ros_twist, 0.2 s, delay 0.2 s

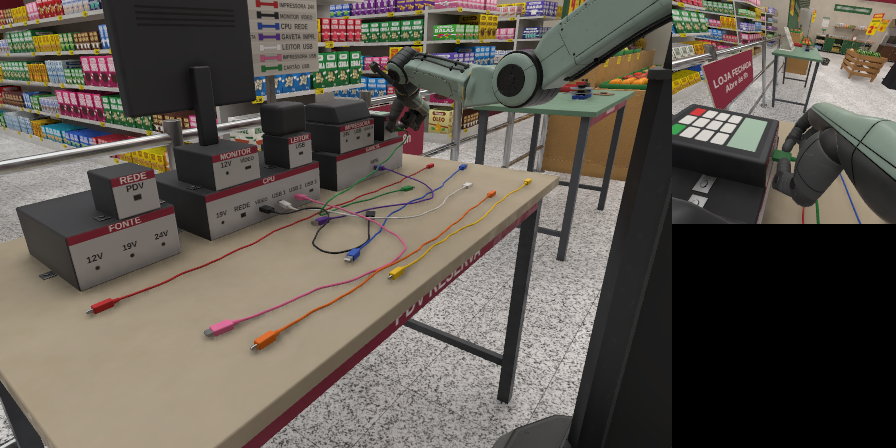R -245 -746 125, -7 -47 -88, -99 12 1, 4, tips 21 40 128, 24 70 131, 8 55 75, -14 52 67. Base. Camera 879 -17 365, -70 -61 -37, -65 76 -3

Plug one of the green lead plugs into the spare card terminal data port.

twist: {linear: {x: 0.001, y: 0.006, z: 0.016}, angular: {x: 0.00, y: 0.00, z: 0.00}}
gripper: {position: 0.005}
thumb: {thumb_x: -0.002, thumb_y: -0.007, thumb_z: 0.003}
index: {index_x: -0.002, index_y: 0.010, index_z: 0.003}
middle: {middle_x: 0.000, middle_y: 0.000, middle_z: 0.000}
ring: {ring_x: 0.000, ring_y: 0.000, ring_z: 0.000}
cmd_vel: {linear: {x: 0.000, y: 0.000}, angular: {z: 0.00}}
